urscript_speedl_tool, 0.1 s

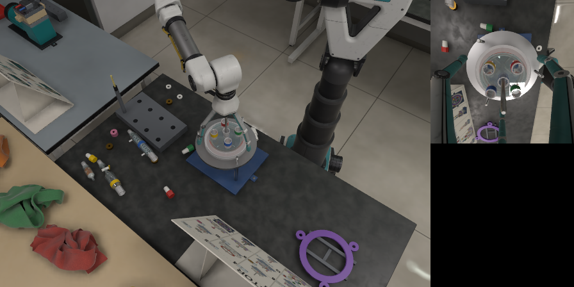R 14 953 694, 0 100 0, 94 0 34, 175, tips 0 -96 199, 83 48 199, -84 49 199. Base. Camera 1130, -2 82 57, 100 2 0

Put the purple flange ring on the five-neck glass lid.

speedl(in_tool([-0.089, 0.031, -0.072, 0.00, 0.00, 0.00]), a=5)
rq_move(0)
set_thumb([0.000, 0.000, 0.000])
set_index([0.000, 0.000, 0.000])
set_middle([0.000, 0.000, 0.000])
set_base([0.000, 0.000, 0.00])
